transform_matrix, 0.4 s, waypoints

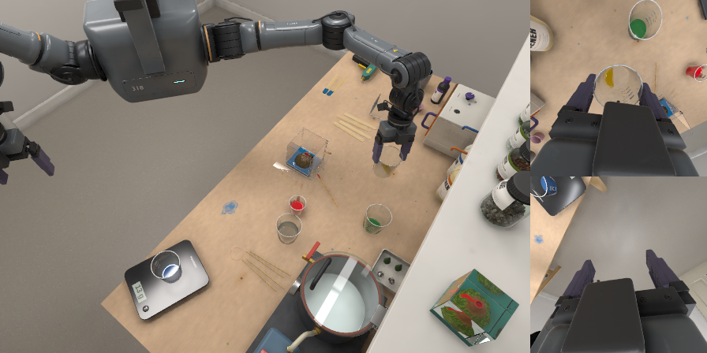R 431 -317 377, 0 0 -100, 0 -100 0, 94. L 477 659 200, 26 -3 -96, -12 -99 0, 78. Base. Camera 998 121 1032, -54 14 -83, 24 97 1
right matrix: 1.000 0.000 0.001 0.431 0.000 -1.000 0.001 -0.317 0.001 -0.001 -1.000 0.377; gripper: 0.094
left matrix: 0.958 -0.117 0.261 0.477 -0.113 -0.993 -0.032 0.659 0.263 0.001 -0.965 0.200; gripper: 0.078
base: 0.000 0.000 0.000

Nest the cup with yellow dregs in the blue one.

right matrix: 1.000 0.000 0.000 0.430 0.000 -1.000 0.000 -0.317 0.000 0.000 -1.000 0.377
left matrix: 0.921 -0.299 0.249 0.511 -0.289 -0.954 -0.078 0.541 0.261 0.000 -0.965 0.235
